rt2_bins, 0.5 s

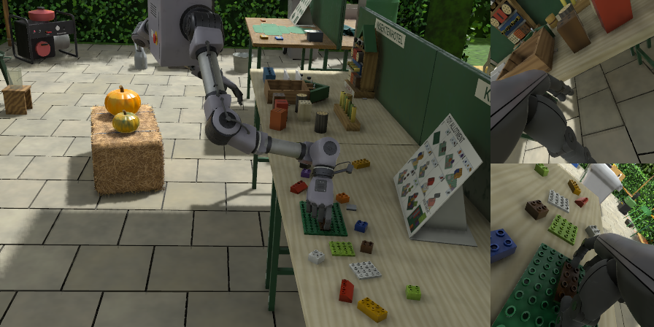R 298 -674 12, -1 0 -100, -45 -89 1, 30, tips 16 16 108, 24 77 110, 5 45 63, -12 43 55, -28 40 51. L 344 483 26, 0 0 -100, -100 0 0, 96, tips 15 12 123, 26 -105 124, 5 -106 125, -16 -106 122, -40 -102 103. Base. Camera -388 -1922 819, 30 86 -40, 95 -31 4

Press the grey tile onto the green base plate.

0 157 145 155 128 128 117 252 130 147 123 127 109 118 128 127 133 128 126 131 128 127 131 128 128 128 128 128 128 0 128 128 128 128 128 128 128 128 128 128 128 128 128 128 128 128 128 128
